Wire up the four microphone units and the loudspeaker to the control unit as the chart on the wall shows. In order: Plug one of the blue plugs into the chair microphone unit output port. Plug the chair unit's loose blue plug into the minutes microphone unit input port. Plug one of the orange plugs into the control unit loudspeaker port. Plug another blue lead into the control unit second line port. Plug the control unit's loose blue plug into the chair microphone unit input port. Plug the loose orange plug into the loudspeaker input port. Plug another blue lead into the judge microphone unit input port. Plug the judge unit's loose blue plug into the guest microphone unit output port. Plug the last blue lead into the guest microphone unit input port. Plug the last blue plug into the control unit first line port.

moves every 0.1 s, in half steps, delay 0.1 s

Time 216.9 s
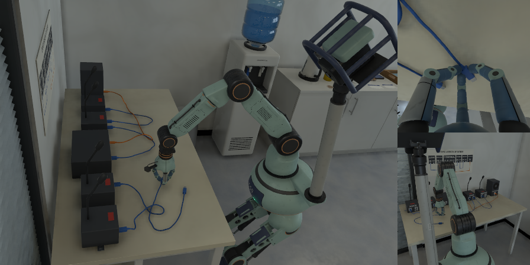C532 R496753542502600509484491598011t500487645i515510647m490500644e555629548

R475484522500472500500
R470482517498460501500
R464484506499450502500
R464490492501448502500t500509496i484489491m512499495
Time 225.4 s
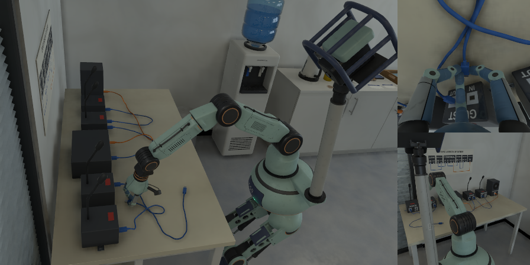C532 R465759512478597510428491431011t500486646i512513647m492495642e546649533

Rt500490500i511503500m488511503
Ri511501500m488514504
Ri508500500m490513503
Rt500497500i502498500m495508502
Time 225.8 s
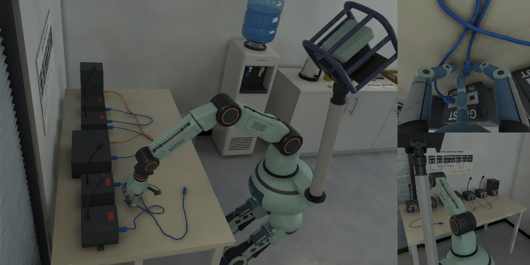C532 R465759512478597510428491431031t500476646i522515647m481506645e546649533

Rm498504501
Rm499503501
hold
R500498500
R500496500
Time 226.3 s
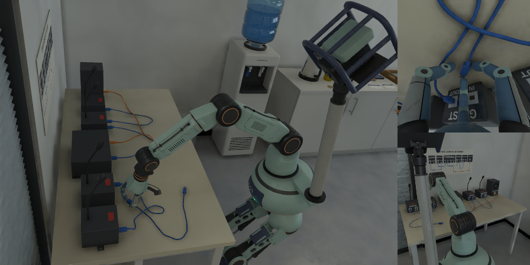C532 R465759512478597510428491431036t500474646i523513647m478513647e546649533

R500492500
R500484500
R502476501500496500500
R514472504501482496500
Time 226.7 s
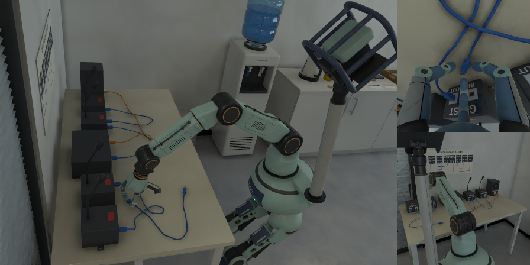C532 R465756512478597510428491431036t500474646i523513647m478513647e546648533

R524470505502466491500
R531472506502456491500
R528476502502452491500
R517486493503452489500
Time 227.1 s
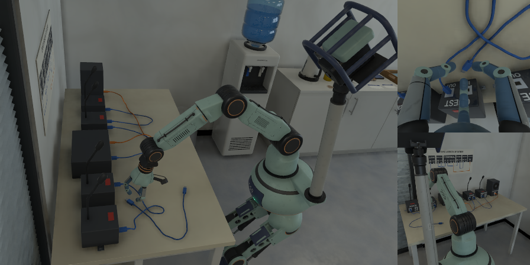C532 R470750513481598505449495414036t500474646i523513647m478513647e550641535

R508500483505452488500
R502518485505454490500
R499530490506458492500
R498522494503476497500
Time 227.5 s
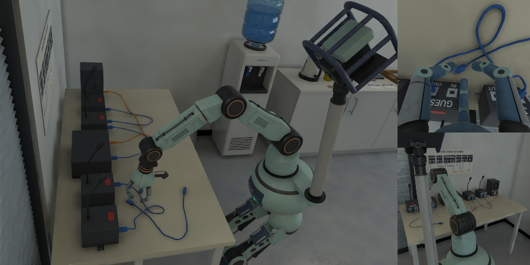C532 R472751511487599503478500402036t500474646i523513647m478513647e549642535

R499512498
R500502500500498500500
R500500500
hold
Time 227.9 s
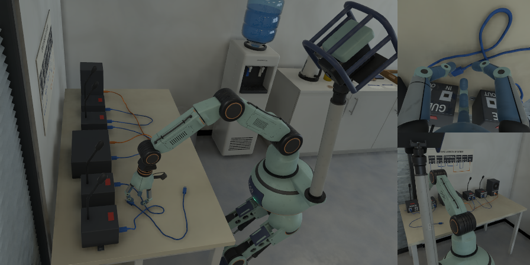C532 R472754510488599503490502401036t500474646i523513647m478513647e548644534

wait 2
R487504500500516500500t500501500i498498499m502498499
R473508502499534498500t500506499i492495497m508495497
R471514500499540498500t500501500i497498499m503498499
R475518499499536498500t500506498i492495497m509495497
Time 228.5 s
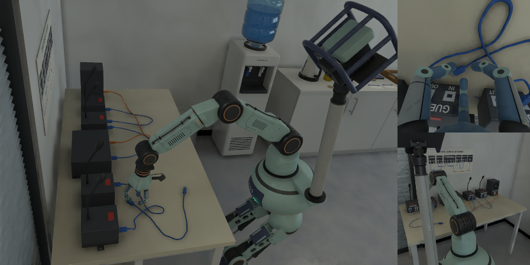C532 R470754510488599504481502402034t500475646i522513646m479512646e546648534

R484522501500522500500t500501500i499500500m501500500
R490522503t500506498i494497498m506497498
R496514501t500501502i500500503m500500503
R498508501t500501502
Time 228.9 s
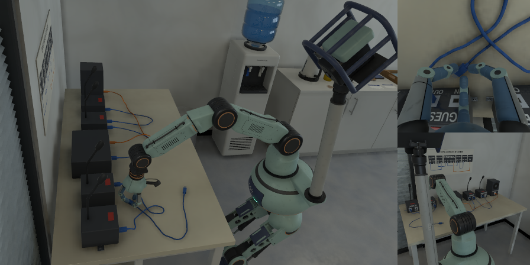C532 R465759510490599506461502408020t500480645i515509644m486508644e543654533

R500506500t500496502i500500502m496502502
Ri497498500
R500504500i496497500
hold
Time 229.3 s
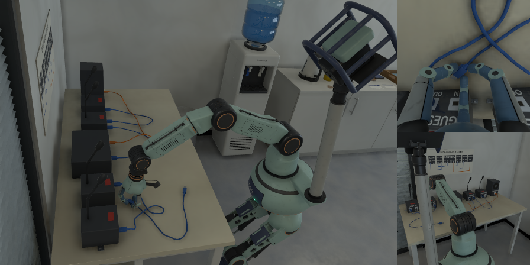C532 R465760510490599506461502408021t500479647i515509646m485509647e542655533

Ri497498500
Ri496498500
Ri496498500
Ri496498500
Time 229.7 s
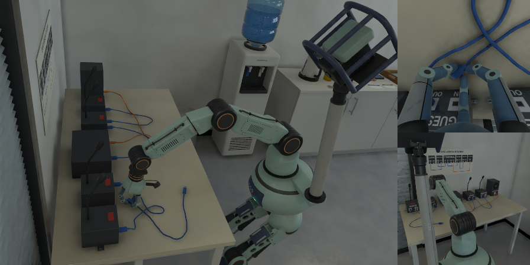C532 R465760510490599506461502408020t500477647i510506646m483510646e542655533

R500500500i496497500
Ri496497500
R500496500t500503499i499499499m501499499
R500492500t500508497i493495495m509495496
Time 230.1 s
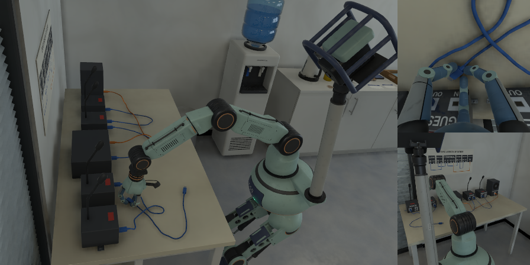C532 R465760510490599506461502408018t500477647i506504647m483510646e542655533

R500488500t500514494i487491490m515491492
R500484500t500514494i486490489m515492492
R500478500i489491491m510494494
R500476500i489491492m510494495
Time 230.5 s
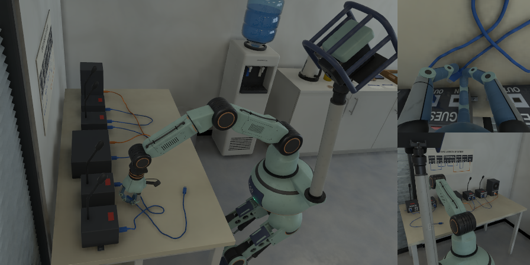C532 R465758510490599506461502408008t500480646i502504644m490506643e543654533

R500480500m510494494
R500484500t500513494i489491491m511493494
R500490500i488490490
Rm512493493
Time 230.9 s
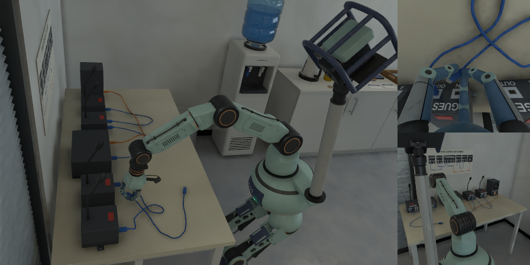C532 R465753510490599506461502408008t500481646i501504644m490506643e544651534

Rt500514494i487490490
hold
R501498502500498500500
R504488505499482498500
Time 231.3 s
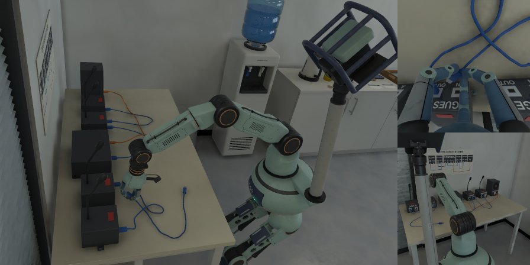C532 R465753510490599506461502408007t500481646i501504644m490506644e544651534

R509476510499466498500i487489489m513492492
R517482516499456498500
R523492520499450498500
R516504518499450496500
